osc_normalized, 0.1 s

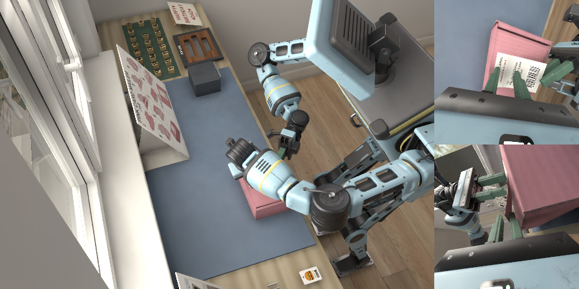R 406 -17 97, 70 72 -4, -6 1 -100, 14. L 495 -14 92, -27 -21 -94, -96 0 28, 29. Base. Camera 812 767 1326, -15 -60 -79, -95 30 -4

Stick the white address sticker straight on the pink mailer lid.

[-0.053, -0.018, 0.024, -0.001, -0.002, 0.013, 0.74, 0.004, -0.003, 0.009, -0.002, -0.012, 0.000, 0.53, 0.000, 0.000, 0.000]
